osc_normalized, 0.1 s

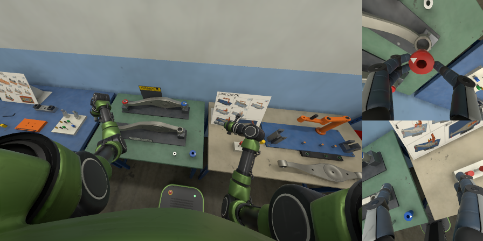R 538 -234 261, 50 -2 -87, -30 -94 -15, 126, tips 0 -75 146, 12 74 147, -12 74 147. L 533 632 188, 8 6 -99, -51 86 1, 43, tips 0 30 144, 12 -31 146, -12 -31 146. Base. Camera 104 11 956, 54 7 -84, 13 -99 0

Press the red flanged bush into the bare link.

[0.002, 0.002, 0.000, 0.000, 0.000, 0.000, -1.00, 0.000, 0.000, 0.000, 0.000, 0.000, 0.000, 0.000, 0.000, 0.000, 0.005, 0.001, -0.026, -0.031, 0.021, -0.008, 0.54, 0.000, 0.000, 0.000, 0.000, 0.000, 0.000, 0.000, 0.000, 0.000, 0.000, 0.000, 0.000]
